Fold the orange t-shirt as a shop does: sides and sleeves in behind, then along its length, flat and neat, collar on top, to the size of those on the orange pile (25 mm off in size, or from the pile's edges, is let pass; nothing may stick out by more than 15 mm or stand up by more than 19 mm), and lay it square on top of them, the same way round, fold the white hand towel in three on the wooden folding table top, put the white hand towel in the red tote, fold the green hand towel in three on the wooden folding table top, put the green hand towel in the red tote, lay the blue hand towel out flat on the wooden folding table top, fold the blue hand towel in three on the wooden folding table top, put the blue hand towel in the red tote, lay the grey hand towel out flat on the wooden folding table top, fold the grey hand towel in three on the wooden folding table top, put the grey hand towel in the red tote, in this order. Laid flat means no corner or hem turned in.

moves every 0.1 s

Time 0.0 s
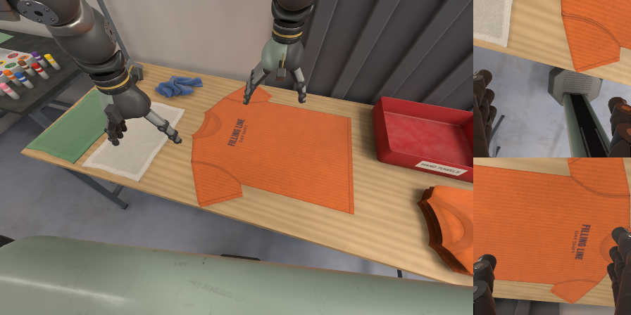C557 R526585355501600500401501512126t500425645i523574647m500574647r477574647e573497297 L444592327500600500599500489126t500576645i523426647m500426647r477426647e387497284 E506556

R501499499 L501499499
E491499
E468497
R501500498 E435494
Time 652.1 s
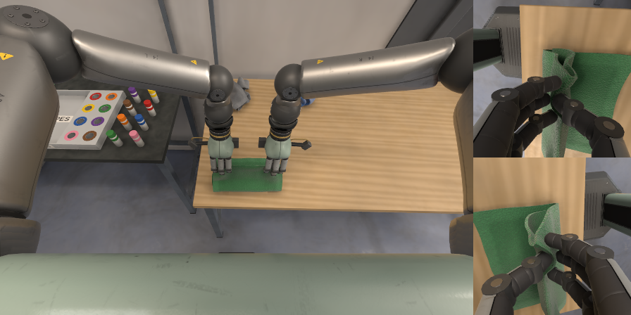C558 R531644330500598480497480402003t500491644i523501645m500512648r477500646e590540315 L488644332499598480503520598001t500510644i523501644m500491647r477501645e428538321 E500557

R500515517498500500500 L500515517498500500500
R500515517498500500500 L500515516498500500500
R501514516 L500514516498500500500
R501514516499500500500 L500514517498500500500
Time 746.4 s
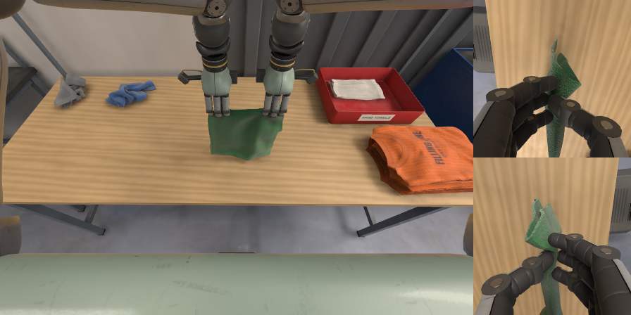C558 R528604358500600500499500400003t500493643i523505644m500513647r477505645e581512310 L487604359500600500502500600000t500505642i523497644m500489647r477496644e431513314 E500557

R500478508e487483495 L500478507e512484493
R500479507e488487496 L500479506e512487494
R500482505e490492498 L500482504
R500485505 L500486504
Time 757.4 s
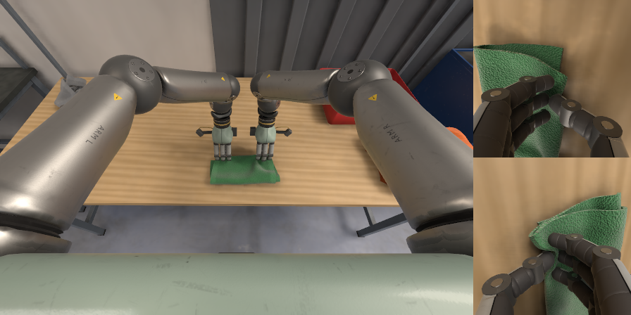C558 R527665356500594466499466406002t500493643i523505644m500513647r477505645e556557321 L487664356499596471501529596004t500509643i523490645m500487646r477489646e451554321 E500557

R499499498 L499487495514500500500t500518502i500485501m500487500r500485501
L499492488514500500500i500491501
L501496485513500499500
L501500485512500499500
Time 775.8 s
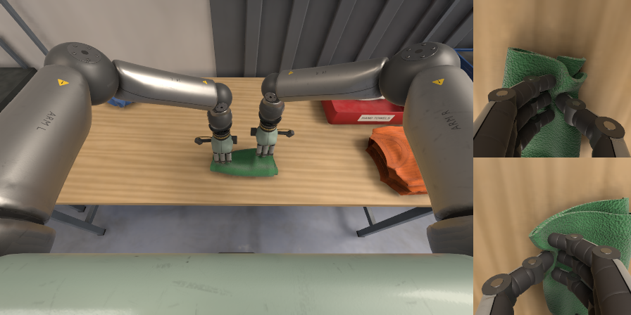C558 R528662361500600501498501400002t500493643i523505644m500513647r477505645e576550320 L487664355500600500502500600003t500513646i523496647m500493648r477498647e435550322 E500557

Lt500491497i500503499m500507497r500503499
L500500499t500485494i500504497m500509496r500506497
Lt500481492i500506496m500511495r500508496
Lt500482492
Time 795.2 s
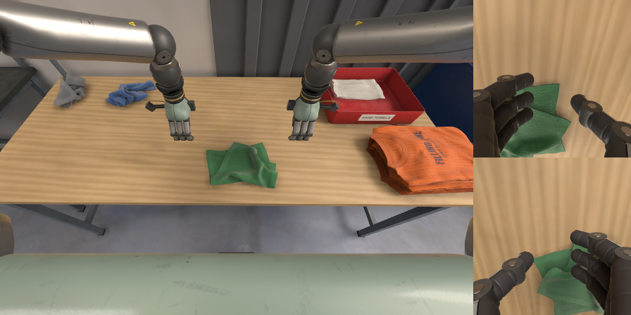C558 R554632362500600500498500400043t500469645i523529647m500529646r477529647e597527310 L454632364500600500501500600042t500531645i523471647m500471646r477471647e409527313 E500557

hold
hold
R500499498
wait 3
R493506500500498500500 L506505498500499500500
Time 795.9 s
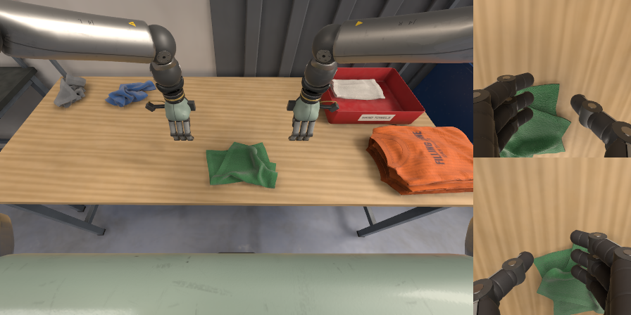C558 R554632362500600500498500400043t500469645i523529647m500529646r477529647e597527310 L454632364500600500502500600042t500531645i523471647m500471646r477471647e409527313 E500557

R487512502500497500500 L511512496500497500500
R482517503500495500500 L515517495500496500500
R479519504500493500500e477510512 L517520495500495500500
R478521504500493500500 L518521494500495500500
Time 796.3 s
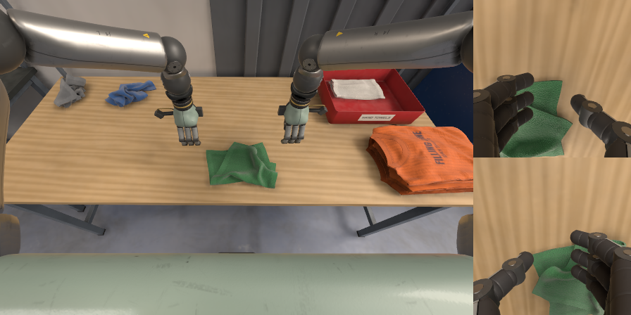C558 R547639364500600500506500400043t500469645i523529647m500529646r477529647e590531314 L461639362500600500496500600042t500531645i523471647m500471646r477471647e413532316 E500557

R476522504501493500500 L519522493500495499500
R476523503501493500500e478525511 L520523493500495499500
R477523503500493500500e481526509 L519523494501495500500
R480525503500494501500e478523508 L518524495501495500500
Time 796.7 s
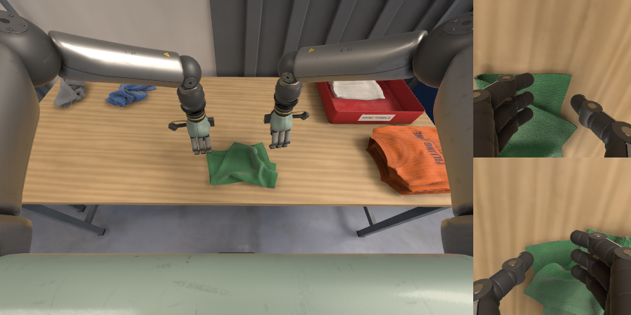C558 R537650366500600500516499401043t500469645i523529647m500529646r477529647e581540318 L469650360500600500488500599042t500531645i523471647m500471646r477471647e419539319 E500557

R482525503501495501500 L516525496500496500500
R485526501501497500500 L513526497
R488526500 L509526497500499500500
R492523499 L506523498
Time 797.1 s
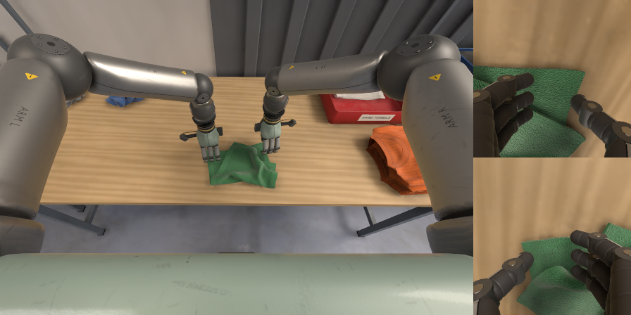C558 R530661367500600500521500402043t500469645i523529647m500529646r477529647e573548320 L475661359500600500484500599042t500531645i523471647m500471646r477471647e426548321 E500557

R495519499 L504519498
R497511499 L502511499
hold
L500499499
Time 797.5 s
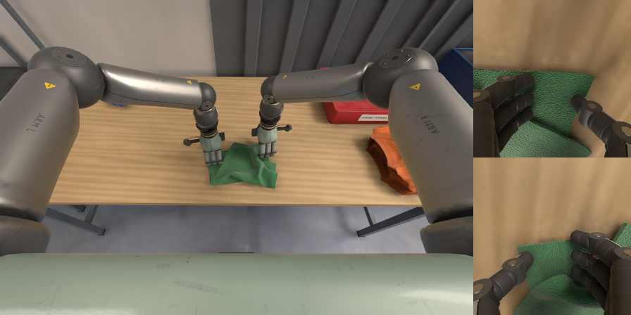C558 R529667367500600500521500402043t500469645i523529647m500529646r477529647e570552321 L476667359500600500484500599042t500531645i523471647m500471646r477471647e428552321 E500557

R501499498
hold
R500500499 L500500499
R500501499 L500501499
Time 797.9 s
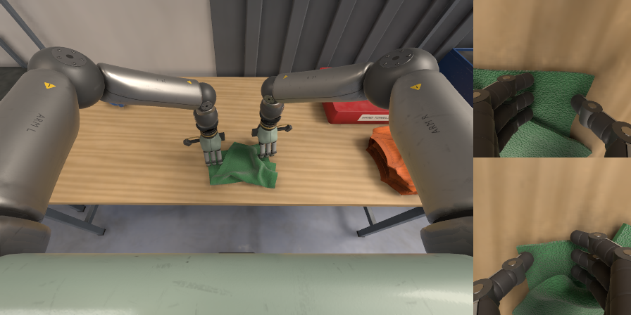C558 R529667367500600500521500402043t500469645i523529647m500529646r477529647e570552321 L476667359500600500484500599042t500531645i523471646m500471646r477471647e428552321 E500557

R500502499 L500502499
R500502499 L500502499
R500502499r500500499 L500502499
hold
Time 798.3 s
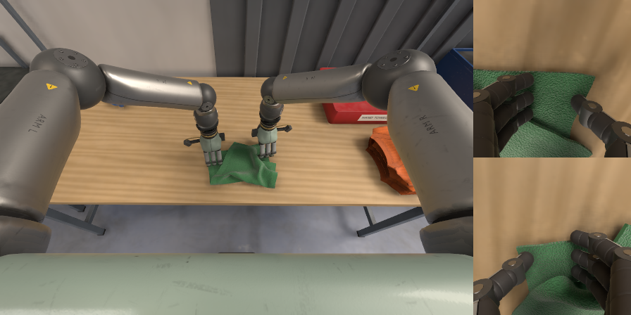C558 R529668368500600500521500402043t500469645i523529647m500529646r477529646e570553321 L476668359500600500484500599042t500531645i523471646m500471646r477471647e428552322 E500557

L500502499
R500502499
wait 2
Rr500499501
Rm500499501
Lm500499501r500501500
hold
Rt500502500i500498500m500498500r500498500 Lt500499500i500501500m500501500r500502499
Rt500505500i500495500m500495500r500495500 Lt500495500i500505500m500505500r500505500
Ri500495500
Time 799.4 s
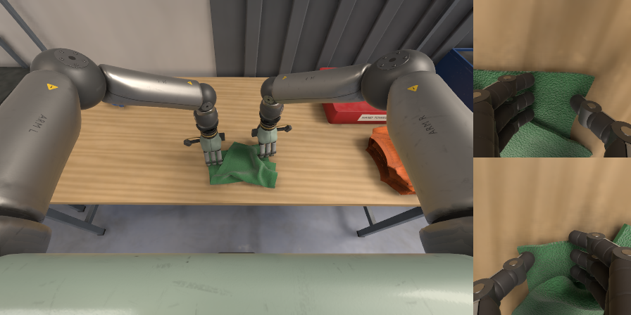C558 R529668368500600500521500402038t500472645i523526647m500527647r477527647e570553321 L476668359500600500484500599038t500529645i523473646m500473647r477473646e428552322 E500557

Rt500505500i500495500m500495500r500495500 Lt500495500m500505500r500504500
Rt500505500i500495500m500495500r500495500 Lt500495500i500504500m500505500r500505500
Rt500505500i500495500m500495500r500495500 L500503499t500495500i500504500m500505500r500505500
Rt500505500i500495500m500495500r500495500 Lt500495500i500504500m500505500r500505500
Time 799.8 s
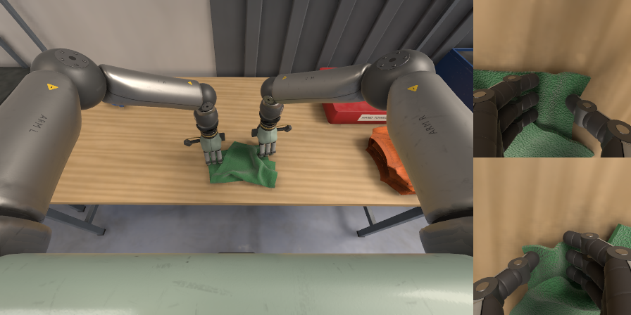C558 R529668368500600500521500402030t500476645i523521647m500523647r477523647e570553321 L476668359500600500484500599030t500524645i523477646m500477647r477477647e428552322 E500557

Rt500505500i500495500m500495500r500495500 L499502499t500495500i500504500m500505500r500505500
Rt500505500i500495500m500495500r500495500 Lt500495500i500504500m500505500r500505500
R501503499t500505500i500495500m500495500r500495500 Lt500495500i500504500m500505500r500505500
R501502499t500505500i500495500m500496500r500495500 Lt500495500i500504500m500505500r500505500
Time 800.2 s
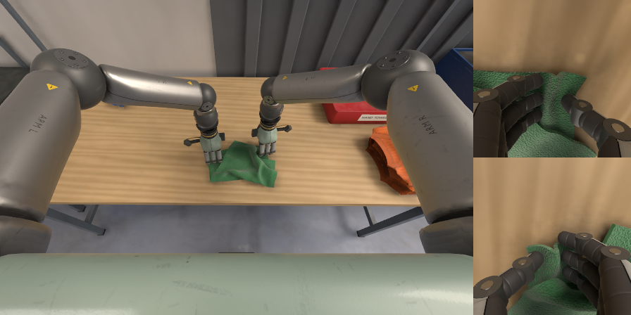C558 R529668368500600500521500402018t500482645i523515647m500517646r477518647e570553321 L476668359500600500484500599018t500519645i523482646m500483646r477483647e428552322 E500557

Rt500505500i500495500m500496500r500495500 Lt500495500i500504500m500505500r500505500
Rt500505500i500495500m500496500r500495500 Lt500495500i500504500m500505500r500505500
Rt500505500i500495500m500496500r500495500 Lt500495500i500504500m500505500r500505500
Rt500506500i500495500m500496500r500495500 Lt500495500i500504500m500505500r500505500
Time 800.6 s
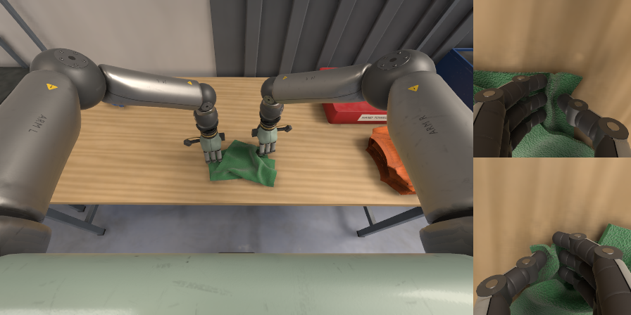C558 R529668368500600500521500402012t500485646i523509647m500515647r477513647e570553321 L476668360500600500484500599010t500515645i523486646m500487647r477488647e428552322 E500557

Rt500506499i500494500m500495500r500495500 Lt500495500i500504501m500505500r500505500
Rt500502499i500494500m500495500r500494500 Lt500494500i500504501m500506500r500505500
Ri500494500m500499500r500494500 Lt500499499i500505500m500506499r500505500
Ri500495500r500494500 Li500506500m500502499r500506500
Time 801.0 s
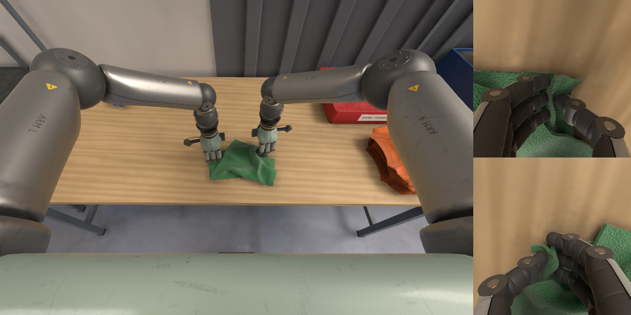C558 R529668368500600500521500402010t500486646i523502647m500513647r477508647e570553322 L476668360500600500484500599007t500513646i523490647m500489648r477493647e428552322 E500557

Rr500493499 Li500506500m500501499r500506500
Rr500493499 L499502499i500506499r500506499
Rt500504499i500498499m500498500r500497499 Lt500499500i500507499r500505499
Rt500509497i500496498m500496499r500496498 Li500507499
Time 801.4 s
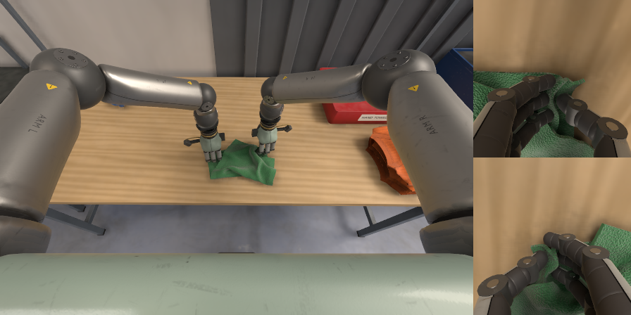C558 R529668368500600500521500402009t500486645i523500647m500512646r477505647e570553321 L476668359500600500484500599007t500514645i523494647m500490647r477497647e428552322 E500557

Rt500514494i500494496m500494498r500494496 Lt500496499i500502499m500502500
Rt500514494i500494497m500494498r500493497 Lt500491496i500504497m500505498r500505497
Rm500494498 Lt500486494i500506496m500507497r500508496
Rt500511495 Lm500507497
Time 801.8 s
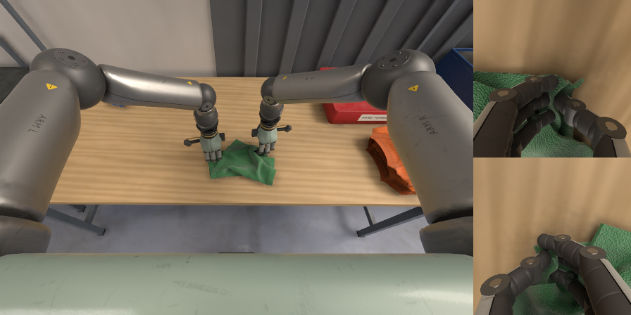C558 R529668368500600500521500402005t500490644i523493643m500512646r477502646e570553321 L476668359500600500484500599004t500512644i523498645m500490646r477499646e428552322 E500557

L499502499
hold
Li500504499
hold
R501503499
L499503499
hold
R501502499 L499502499
hold
hold
R501503499
hold
R501502499
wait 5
L499503499
hold
hold
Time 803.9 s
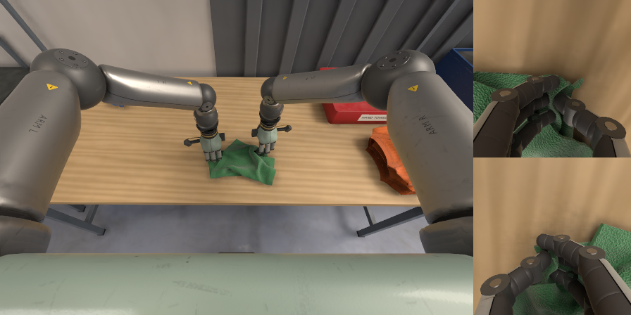C558 R529668368500600500521500402005t500490644i523493643m500512646r477502646e570553321 L476668359500600500484500599004t500512644i523499645m500490646r477499646e428552322 E500557

R501500499 L499500499
R500496499 L500496499
R500492499 L500492499
R500487499 L500487499
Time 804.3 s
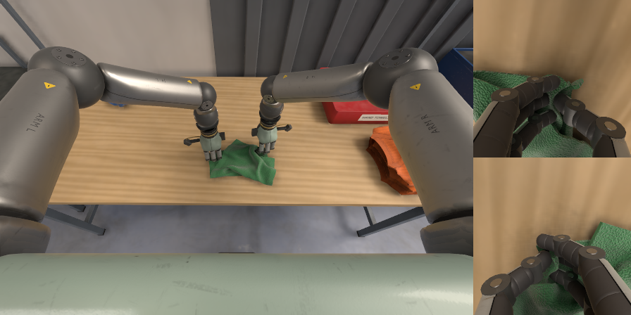C558 R529666367500600500521500402004t500491644i523493643m500513646r477502646e570552321 L476666359500600500484500599004t500511644i523499645m500490646r477500646e427551321 E500557

R500485498 L499485498
R500484498 L500484498
R500485498 L500485499
R500485500 L500486499
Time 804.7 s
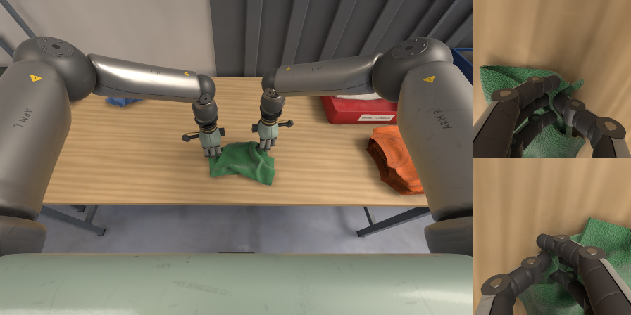C558 R529660367500600500521500402004t500491644i523493643m500513646r477502646e572548321 L476660359500600500484500599004t500511644i523499645m500490646r477500646e426547321 E500557

R500486499 L500487499
R500486499 L500486499
R500489499 L500488499
R500492499 L501491499
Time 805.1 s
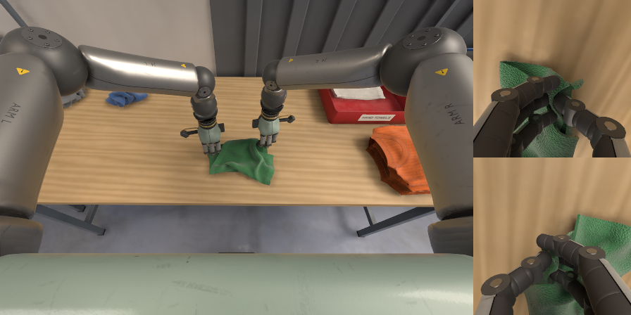C558 R529655367500600500521500402004t500491644i523493643m500513646r477502646e573544320 L476655359500600500484500599004t500511644i523499645m500490646r477501646e425544321 E500557

R500495499
L500498499
hold
hold
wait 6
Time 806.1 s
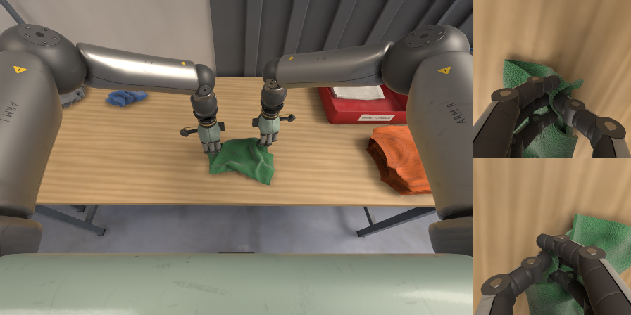C558 R529654367500600500521500402004t500491644i523493643m500513646r477502646e573544320 L476654359500600500484500599004t500511644i523499645m500490646r477501645e425543321 E500557

hold
hold
R500490498 L500491499500501500500
R500481497500501500500 L500482499
R500475497500502500500 L500475499501501500500
